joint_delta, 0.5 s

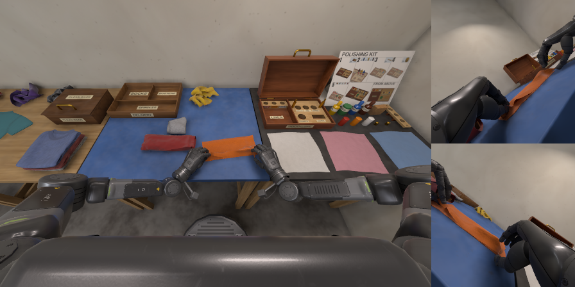R joints 56 56 -119 110 116 61 -48, 416 -189 29, 66 24 -71, 67 24 70, 31, tips 15 24 124, 21 70 126, 4 70 125, -13 70 122, -27 72 109. L joints 42 40 -101 97 -84 -50 136, 422 36 24, 65 -49 -58, -46 35 -82, 0, tips 14 -40 125, 20 -48 125, 5 -49 127, -13 -47 121, -27 -49 110. Torso joints 362. Base. Head 0 54. Camera 65 -1 624, 58 0 -82, 0 -100 0

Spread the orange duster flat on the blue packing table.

R504489508486510490501501t500499500i500500500r501500500l500500500 Lt503477491i500513495m500509496l500500500 B500500500
